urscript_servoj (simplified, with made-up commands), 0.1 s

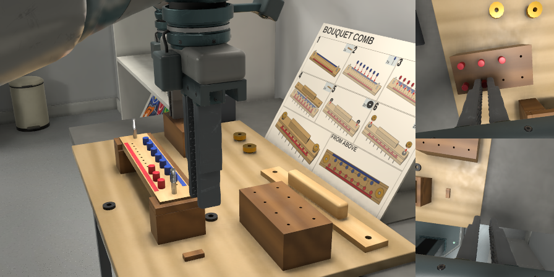R joints 138 72 -122 120 -72 96 -135, 453 -431 184, 0 0 -100, -2 -100 0, 18. L joints 118 27 -123 101 -68 68 -118, 602 139 92, 0 0 -100, -2 -100 0, 11. Torso joints 622. Camera 273 -921 441, 33 88 -35, 93 -37 -3
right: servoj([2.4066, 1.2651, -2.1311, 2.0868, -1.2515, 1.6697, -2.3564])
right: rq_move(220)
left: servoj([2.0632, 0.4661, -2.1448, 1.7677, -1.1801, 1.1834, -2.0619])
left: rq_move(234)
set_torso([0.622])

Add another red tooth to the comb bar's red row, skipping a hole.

left: servoj([2.0908, 0.4709, -2.1253, 1.7580, -1.1510, 1.2196, -2.0765])
left: rq_move(255)
